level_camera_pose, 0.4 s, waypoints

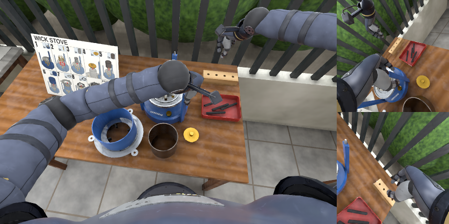R 225 483 575, 0 100 0, -21 0 98, 12, tips 15 28 124, 15 66 126, 6 44 74, -10 40 66, -21 39 59. L 80 476 332, 0 100 0, -54 0 -84, 19, tips 15 -23 125, 15 -69 126, 6 -44 74, -10 -40 66, -21 -39 59. Base. Head -5 60. Camera 736, 0 87 50, 100 0 0
R556621394500600500479500598012t500500500i500500500m500500500r500500500l500500500 L520619333500600500446500416019t500500500i500500500m500500500r500500500l500500500 B500500500 E500500

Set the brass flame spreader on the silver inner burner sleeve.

R556621394500600500479500598011t500499500i499500500 L527657324500600500446500416016t500498500i501500499m500500501r500500501l500500501 E501499
